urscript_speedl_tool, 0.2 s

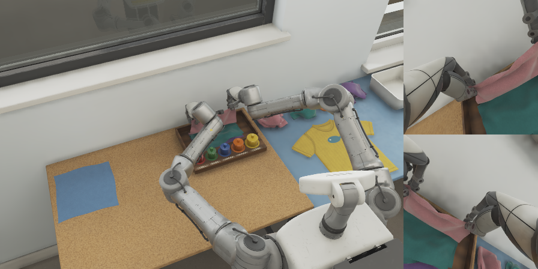R 122 1195 1297, -6 98 17, -37 -18 91, 0, tips 17 44 133, 26 53 135, 3 49 134, -11 49 131. L -48 1228 1243, -6 98 16, 37 17 -91, 0, tips 17 -41 135, 25 -52 135, 9 -55 137, -12 -51 132. Base. Camera 1338, -1 73 68, 100 2 0

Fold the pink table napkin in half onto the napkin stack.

speedl(in_tool([0.000, 0.000, 0.000, 0.00, 0.00, 0.00]), a=5) # right
rq_move(255) # right
set_thumb([0.000, 0.000, 0.000]) # right
set_index([0.000, 0.000, 0.000]) # right
set_middle([0.000, 0.000, 0.000]) # right
set_ring([0.000, 0.000, 0.000]) # right
speedl(in_tool([0.000, 0.000, 0.000, 0.00, 0.00, 0.00]), a=5) # left
rq_move(254) # left
set_thumb([0.000, 0.000, 0.000]) # left
set_index([0.000, 0.000, 0.000]) # left
set_middle([0.000, 0.000, 0.000]) # left
set_ring([0.000, 0.000, 0.000]) # left
set_base([0.000, 0.000, 0.00])
